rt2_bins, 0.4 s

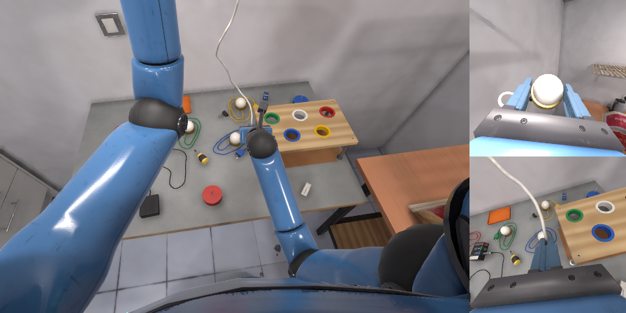R 604 -170 1114, 78 -10 -62, -14 -99 -1, 3. L 606 -172 1732, 46 -89 6, -87 -46 -15, 61. Base. Head -11 56. Camera 101 -14 1731, 54 -10 -83, -19 -98 0

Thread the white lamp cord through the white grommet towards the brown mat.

0 129 128 129 128 128 128 254 139 134 211 136 151 126 116 128 128 128 128 128
